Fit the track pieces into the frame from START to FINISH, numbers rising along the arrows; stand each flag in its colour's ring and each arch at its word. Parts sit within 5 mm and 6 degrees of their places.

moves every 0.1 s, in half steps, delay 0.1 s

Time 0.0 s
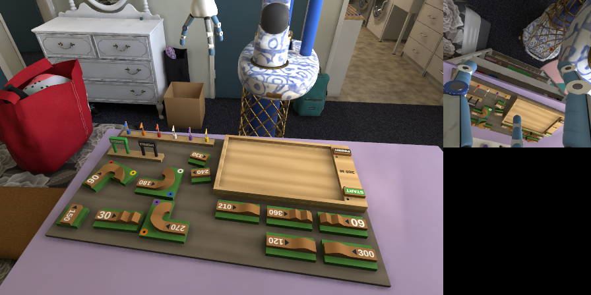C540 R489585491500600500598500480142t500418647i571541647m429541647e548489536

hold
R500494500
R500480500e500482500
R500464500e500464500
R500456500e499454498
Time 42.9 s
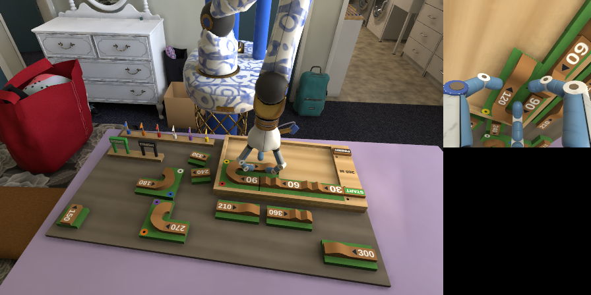C540 R531638392499600499485498401046t500466634i525515632m475515632e546509439

R442476483500480500500m499500500e468486487
R414492475500468500500t500501500
R396498471501460502500
R382498467501456502500
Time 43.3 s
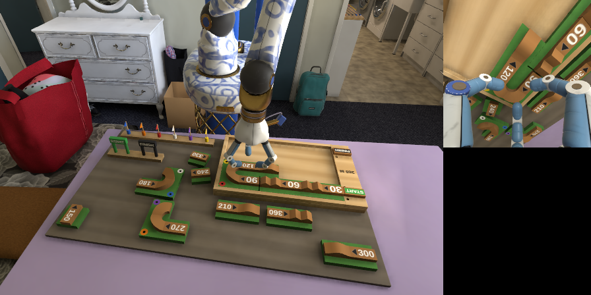C540 R520631388499600498499498400046t500469633i527515632m473516633e538505437

R377500464500454500500
R373500465502454499500e417512451
R374500467501454502500e423516458
R376500467501454502500e421518463
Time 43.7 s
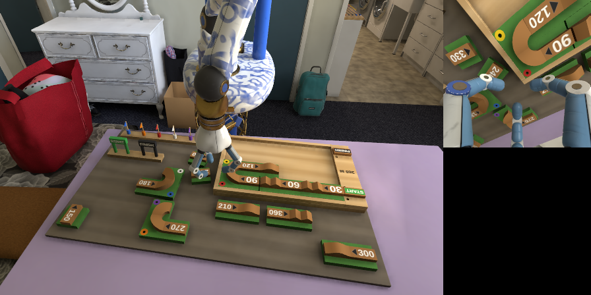C540 R495631381500600499531499405046t500469632i527515632m473515633e521506426

R378498466500454500500e416522466
R375500465500454500500
R375500465501454502500
R376500467501454502500
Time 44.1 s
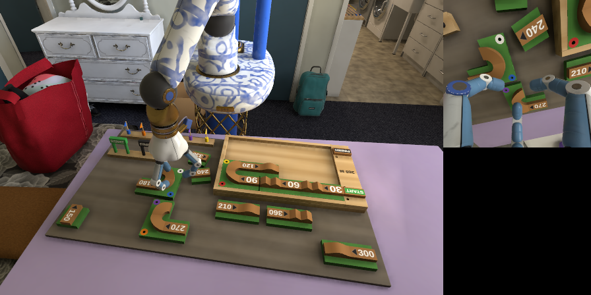C540 R470631373501600499561499421046t500469632i527515632m473515633e504511418

R376500467498454501500
R376500467498454501500e417546483
R377500464499454503500
R381508465499454503500
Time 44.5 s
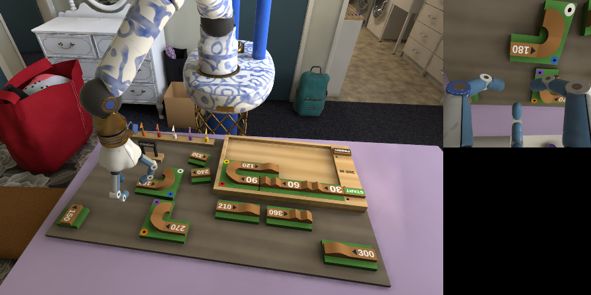C540 R444632365501600500584499445046t500469632i527515632m473515633e486519414

R382516467498456501500
R396532471498462501500
R416542475499468503500
R444540482499478503500
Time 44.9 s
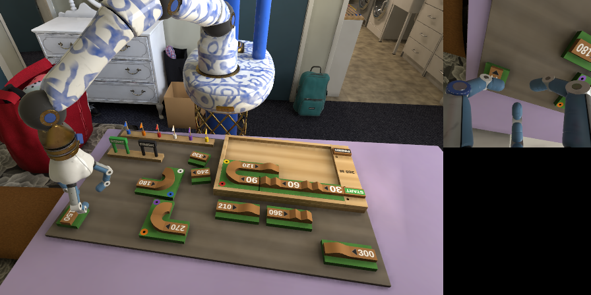C540 R420635358501600501596499474046t500469632i527515632m473515633e467535412

R467528490498486501500
R486514494
hold
R501500497
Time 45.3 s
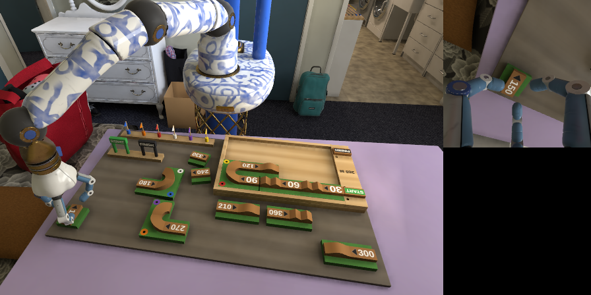C540 R411641356501600501599499485046t500469632i527515632m473515633e460547412

hold
hold
hold
R501506497
R501514497
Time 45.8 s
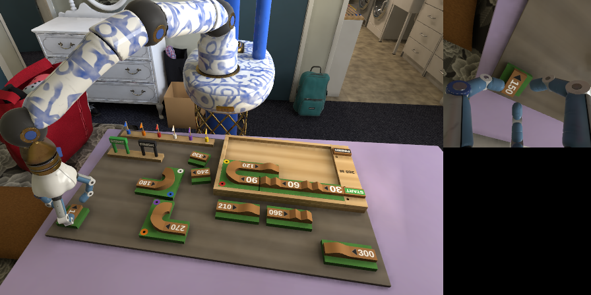C540 R411641355500600500599500485046t500469632i527515632m473515633e460547412

R499522498
R500522500
R501520502
R500514500t500501500i498499500m502499500
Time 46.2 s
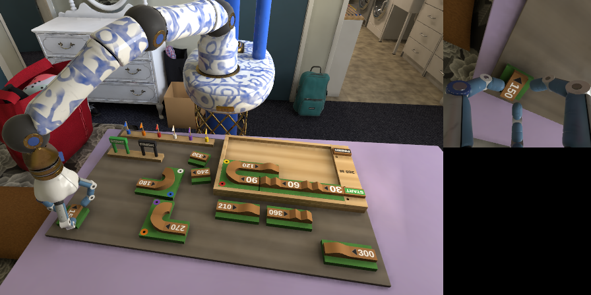C540 R411645355501600500599500485046t500469632i527515632m473515633e459550412

R500508500t500507500i493496500m507496500
R500504500t500510500i490494500m510494500
Rt500511500i491495500m509494500
Rt500500499i500500499m500500499
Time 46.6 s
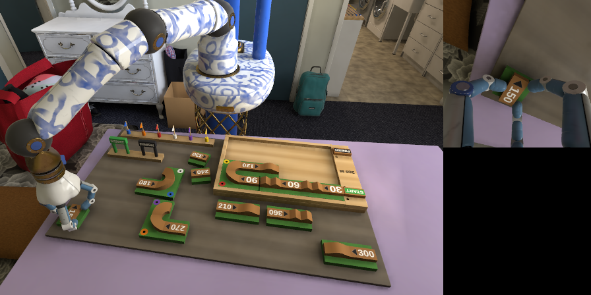C540 R411647355500600500599500485035t500474633i522513632m478513633e459551412

Rt500502497i500498497m501498496
Rt500504495i497496495m504495494
Rm504495496
Rt500507498i495495498m505494498
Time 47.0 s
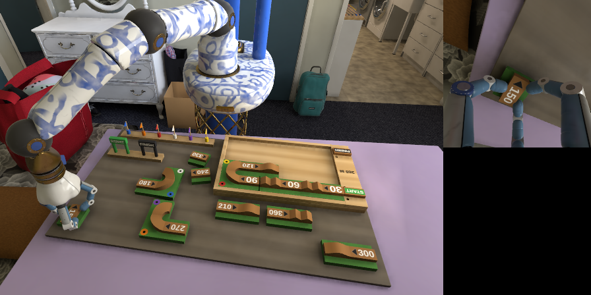C540 R411647355500600500599500485032t500474632i519513631m481513631e459551412

R501498502m505495498
R509488503500504500500
R525472505500508500500t500507497
R549446509500516500500e549422495
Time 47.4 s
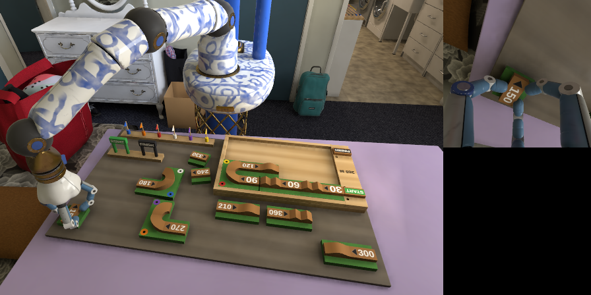C540 R412647355501600500599499484029t500474632i517512631m483512631e460550412

R574426516500522500500e570398496
R600424522500530500500
R618438527502538499500
R627462528502540499500
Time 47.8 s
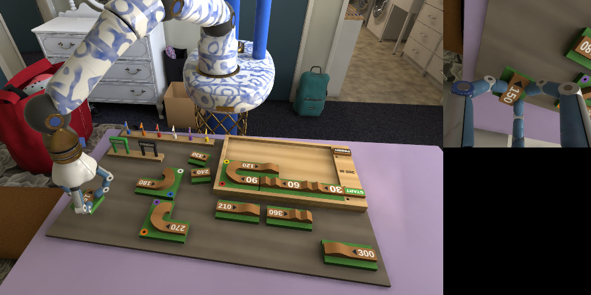C540 R426634358500600499595500469028t500475632i517512631m484512631e473530412

R629482528501540497500
R629494528501540497500i498495498m502494498e590454513
R631498527504542499500
R631500527502542499500
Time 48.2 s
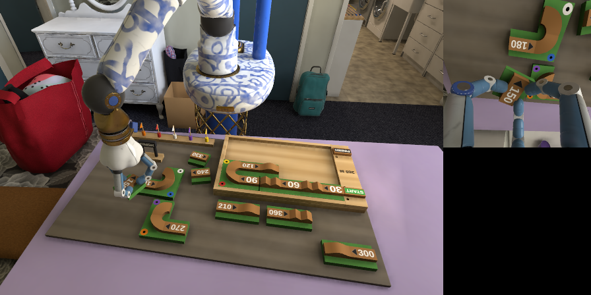C540 R452629365500600499582499443028t500475632i517512631m484512631e492515415

R629500530502540499500
R629500530501540497500
R631500527501540497500e587482529
R629498528501540497500
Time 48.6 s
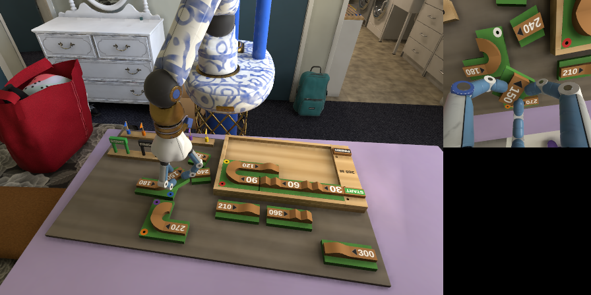C540 R479629371500600499562500422028t500475632i517512631m484512631e509509421

R629498528502540499500
R627500528502540499500i499494498m501493498
R627500528502540499500
R628500530501540497500e580502546
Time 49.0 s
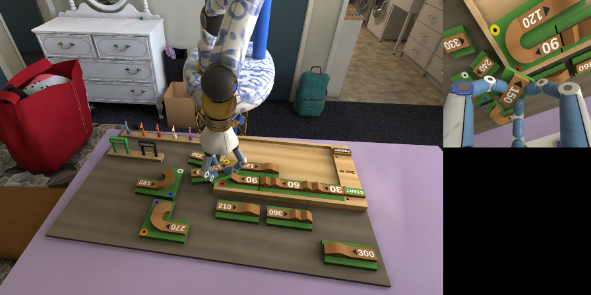C540 R505629378500600500537500407028t500475632i517512631m484512631e527506428

R629500530499542498500
R627502528500540500500
R622506526500538500500
R609520524501534497500
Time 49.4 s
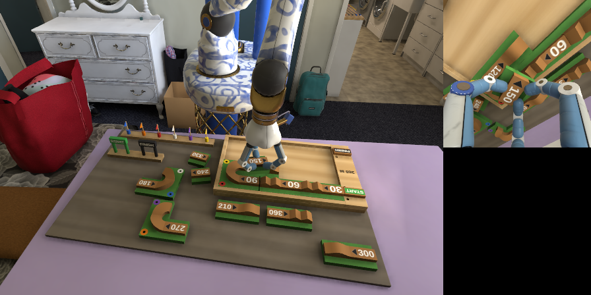C540 R532629384500600500508500400028t500474632i516512631m484512631e543507439

R590534519501528497500
R561534514499520498500e540530512
R539524509499512498500
R516512505i500494498m500494497
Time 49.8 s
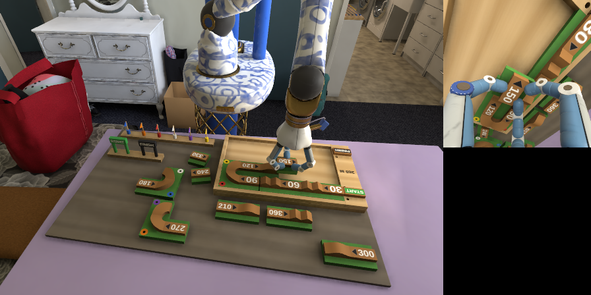C540 R551634389500600500488500401028t500474632i516512631m484512631e554513444

hold
hold
hold
R500500500
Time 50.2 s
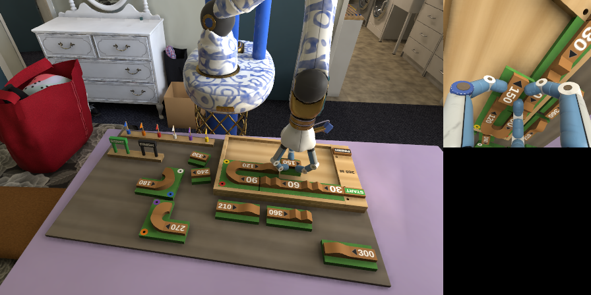C540 R553636389500600500485500401028t500474632i516512631m483512630e556514444

R500504500497500499500
R499508503496502499500t500508496i501494499m500493499
R499510503
R500510500
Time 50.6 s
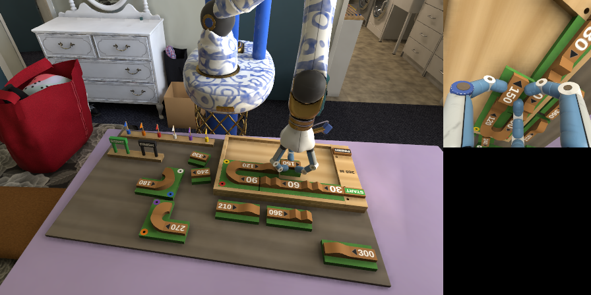C540 R553637390501600499485499401028t500474632i517512631m483512631e555514444

R499512498
R500512500
R500510500
R500510500
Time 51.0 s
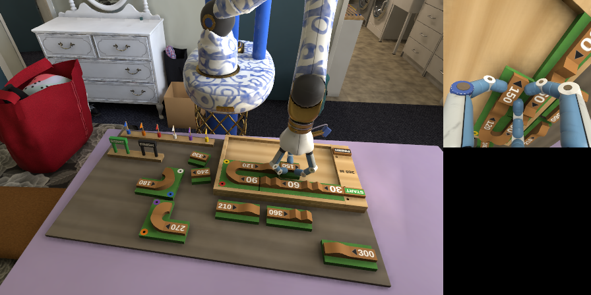C540 R553640389501600498485498401029t500474632i517512631m483512631e556515443

R497510499
R496510499
R495510497
R497510499
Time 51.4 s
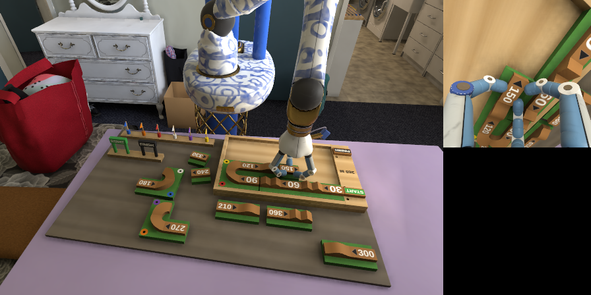C540 R552642389501600498485499401029t500474632i517512631m483512631e556516442

R499508498
hold
R500502500
R500500500
hold
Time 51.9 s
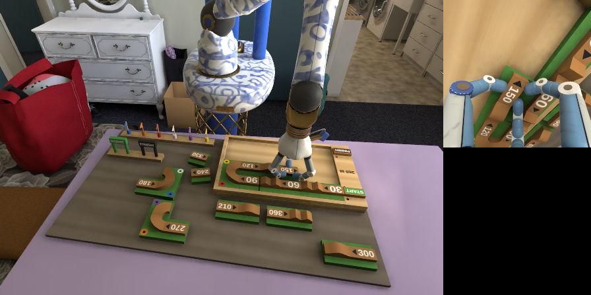C540 R552643389501600498485498401029t500474632i517511631m484511631e556517441

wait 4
Rt500505498i500497500m500497499
R498498501t500501500i500499500m500499500
Rt500499500i501500500m499500500
Rt500498500i502501500m498501500
R500498500t500498500i502501500m497501500
R500496500t500497499i503502500m497501500
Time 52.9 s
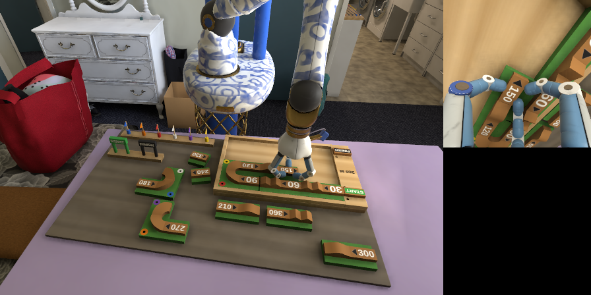C540 R552643389501600498485498401031t500472633i518512631m483512631e556517441

R500486500t500495500i507503501m492503501
R498474501t500497500i507503501
R494456500500498500500t500499500i506502501
R485446499500494500500t500502500i501500501m499500501
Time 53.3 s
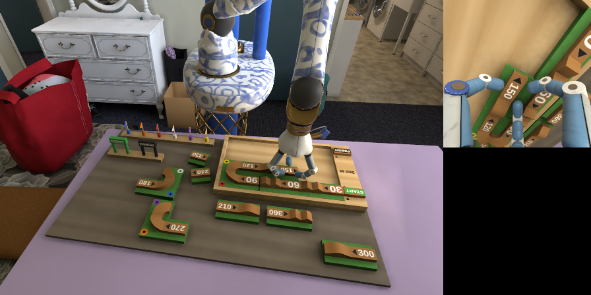C540 R552640389501600498485498401042t500468633i523514632m477514632e555515442

R463456497500486500500t500501501i499499500m501499500
R437474495501478502500t500503500i496497499m504497499
R410490494503468501500t500503500i499499500m500499500
R390498491503460501500t500501499i498498499m502498499e439482461
